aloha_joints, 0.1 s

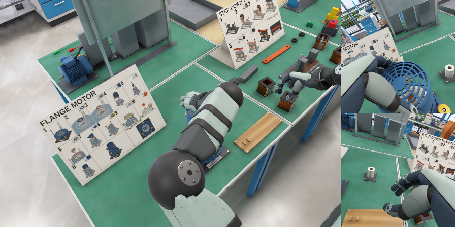R joints 171 95 35 135 75 13 -11, 430 -324 251, 23 44 -87, 88 -47 0, 25, tips 13 20 104, 20 58 106, 6 58 105, -8 34 55. L joints 121 4 73 88 61 10 19, 564 -80 282, 11 -42 -90, -97 -25 0, 81, tips 13 14 101, 18 -94 101, 4 -94 104, -11 -92 102. Torso joints 748. Base. Camera 179 297 902, 53 -35 -77, -64 -76 -10
[2.107, 0.070, 1.277, 1.530, 1.065, 0.176, 0.337, 1.00, 0.013, 0.014, 0.101, 0.018, -0.094, 0.101, 0.004, -0.094, 0.104, -0.011, -0.092, 0.102, 2.982, 1.663, 0.612, 2.362, 1.309, 0.235, -0.189, 0.31, 0.013, 0.020, 0.104, 0.020, 0.058, 0.106, 0.006, 0.058, 0.105, -0.008, 0.034, 0.055, 0.748, 0.000, 0.000, 0.000]

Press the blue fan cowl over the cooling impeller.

[2.096, 0.068, 1.274, 1.528, 1.058, 0.179, 0.339, 1.00, 0.009, -0.006, 0.104, 0.017, -0.077, 0.105, 0.004, -0.076, 0.106, -0.010, -0.081, 0.105, 2.982, 1.663, 0.612, 2.362, 1.309, 0.235, -0.189, 0.32, 0.013, 0.020, 0.104, 0.020, 0.058, 0.106, 0.006, 0.058, 0.105, -0.008, 0.034, 0.055, 0.748, 0.000, 0.000, 0.000]
